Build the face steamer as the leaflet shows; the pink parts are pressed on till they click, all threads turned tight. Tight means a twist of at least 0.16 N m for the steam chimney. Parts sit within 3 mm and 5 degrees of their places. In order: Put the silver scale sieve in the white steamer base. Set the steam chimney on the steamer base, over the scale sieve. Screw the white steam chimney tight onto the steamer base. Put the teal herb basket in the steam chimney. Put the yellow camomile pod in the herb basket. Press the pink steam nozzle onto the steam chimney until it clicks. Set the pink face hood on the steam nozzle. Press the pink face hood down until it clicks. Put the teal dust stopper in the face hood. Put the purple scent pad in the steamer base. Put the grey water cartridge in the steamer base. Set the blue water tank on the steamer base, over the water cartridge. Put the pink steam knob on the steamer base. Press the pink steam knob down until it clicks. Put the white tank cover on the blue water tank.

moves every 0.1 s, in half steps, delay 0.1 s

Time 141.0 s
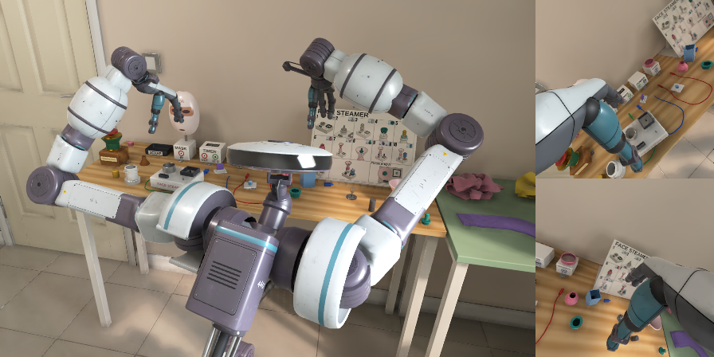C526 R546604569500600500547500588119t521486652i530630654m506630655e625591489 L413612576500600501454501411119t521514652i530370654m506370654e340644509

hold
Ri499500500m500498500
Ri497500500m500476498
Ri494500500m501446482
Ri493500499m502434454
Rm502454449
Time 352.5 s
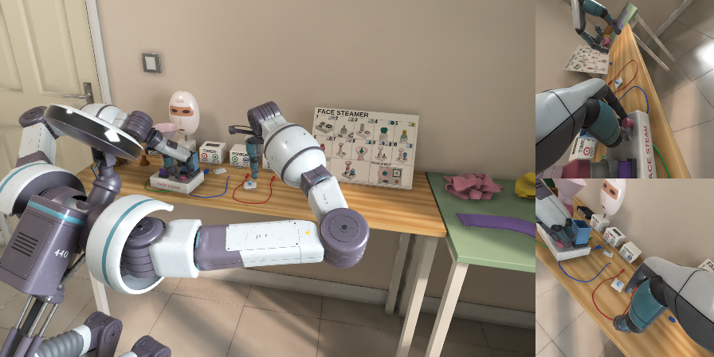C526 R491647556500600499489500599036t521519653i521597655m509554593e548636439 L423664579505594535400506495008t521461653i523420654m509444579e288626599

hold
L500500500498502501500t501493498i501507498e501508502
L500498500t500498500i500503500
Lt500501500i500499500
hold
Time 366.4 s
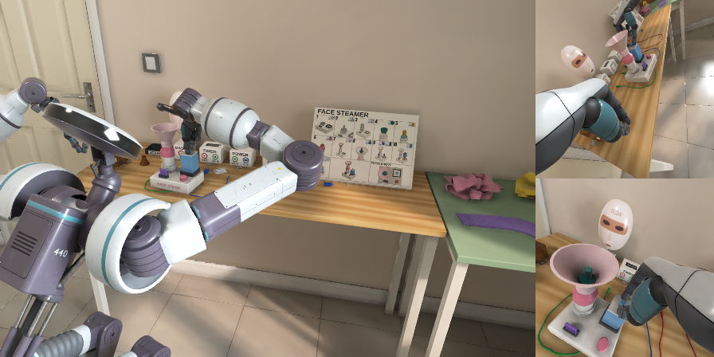C526 R429644595482598509523496597004t521540653i524574654m509555579e528618502 L328643588500600499411499455000t518451652i527435655m509445585e222650531

R500488500t500497500i499503500 Li500502499
R500476500t500493500i499508500m500500502
R503458498t500490500i498511500m500497505e494472494
R511446495499502498500t500488500i498512500m500499508
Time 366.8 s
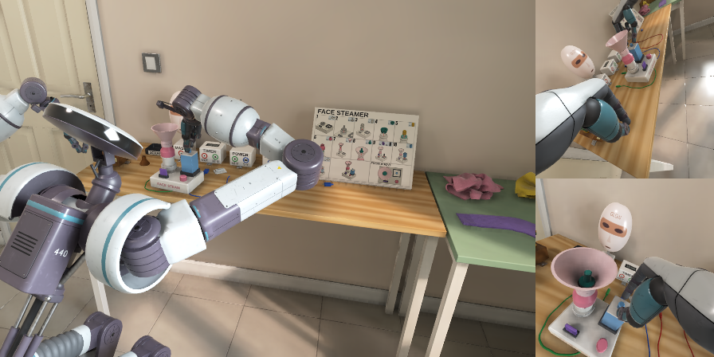C526 R429641595482598509523496597012t521535653i523580654m509554581e527617502 L328643588500600499411499455000t518451652i527436655m509445585e222650531

R525440486498502497500t500492500m500500508
R539448479496504493500i499505500m500502507
R557456470497504492500i500502500
R571464463495506492500e521510467
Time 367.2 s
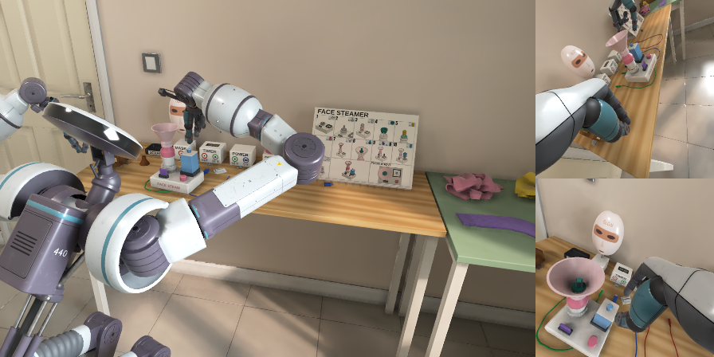C526 R433631592485599508524496597026t521526653i522590654m509554590e527611499 L328643588500600499411499455000t518451652i527436655m509445585e222650531

R586476456493506490500m499500502e531522456
R592488451492506488500e530512444
R599494450492506488500m500500501
R597494448492508488500
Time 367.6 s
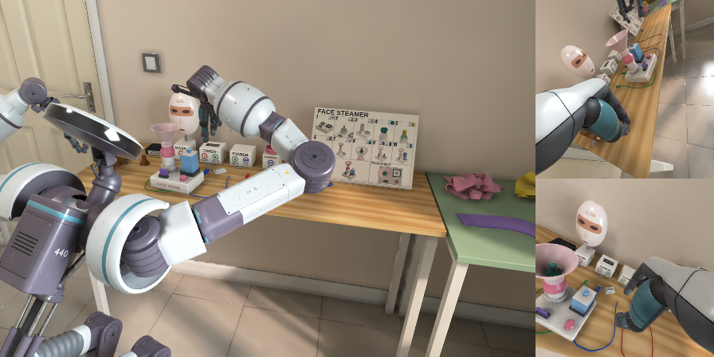C526 R452626583492600504528498596027t521525653i522591655m508554593e533613489 L328643588500600499411499455000t518451652i527436655m509445585e222651532

R588496452493506490500 Li500501500
R575496461495504492500e521504441
R553496472496504493500
R534496483
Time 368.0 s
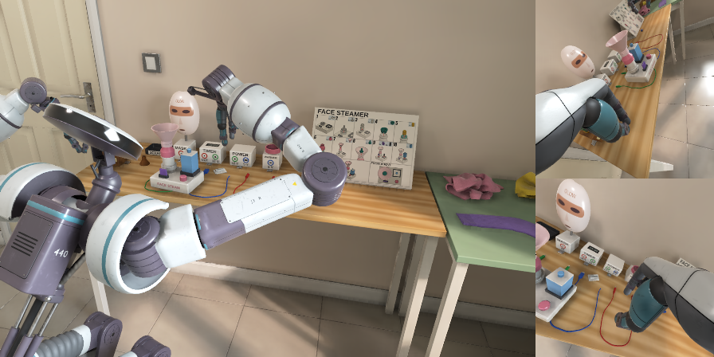C526 R470625573498600500532500595027t521525653i522591655m509554593e539615476 L328643588500600499411499455000t518451652i527435655m509445585e222651532

R516498492
R506500498
hold
Li500502499
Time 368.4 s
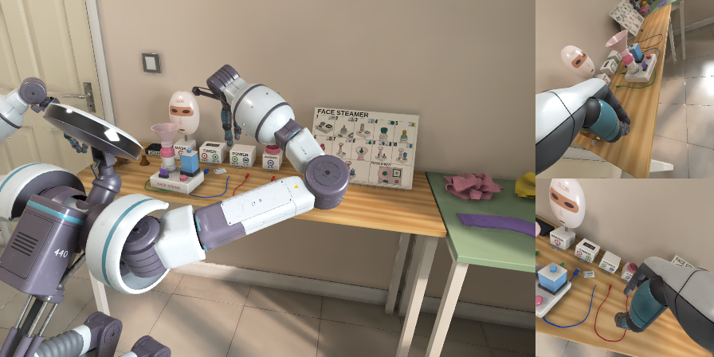C526 R473625572499600500533500595027t521525653i522591655m509554593e540616472 L328643588500600499411499454000t518451652i527435655m509445585e222651532

hold
hold
hold
hold
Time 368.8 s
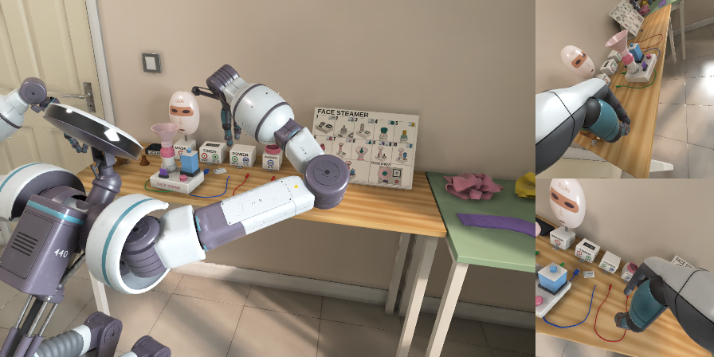C526 R473625572499600500533500595027t521525653i522591655m509554593e540616472 L328643588500600499411499455000t518451652i526435655m509445585e223651532

hold
hold
hold
hold
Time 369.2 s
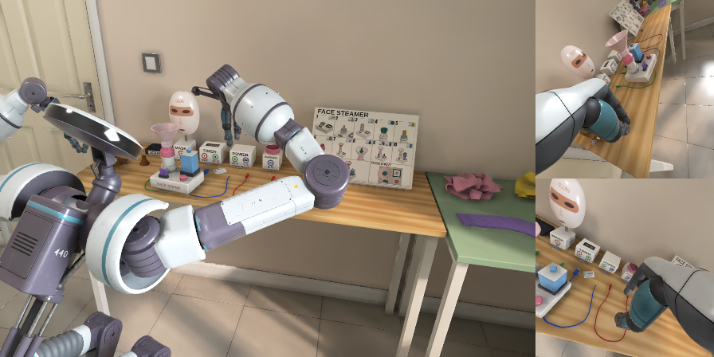C526 R473625572499600500533500595027t521525653i522591655m509554593e540616472 L328643588500600499411499455000t518451652i526435655m509445585e223651532

hold
hold
hold
hold
hold
hold
hold
Li500501500
hold
hold
hold
hold
hold
Li500502499
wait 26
Li501501500
hold
hold
hold
hold
hold
Li500502499
hold
hold
hold
hold
hold
hold
hold
hold
hold
hold
hold
hold
hold
hold
hold
Li499502500
Lt502498500
hold
hold
hold
hold
hold
hold
hold
hold
hold
Lt502498499
hold
hold
hold
hold
hold
hold
Li501501499
hold
hold
Lm500500501
hold
Lt501497499i500498500
hold
Lt501497499
hold
Lt501497499
hold
Li500497501
Lt501497499
hold
hold
Li500499500
hold
hold
hold
hold
hold
hold
hold
hold
Lt501498499
hold
hold
hold
hold
hold
hold
hold
hold
hold
hold
hold
hold
hold
hold
hold
hold
hold
hold
hold
hold
hold
hold
hold
hold
Lt501498499
hold
Li500497501
hold
hold
Li500499500
hold
Lt501498500
done
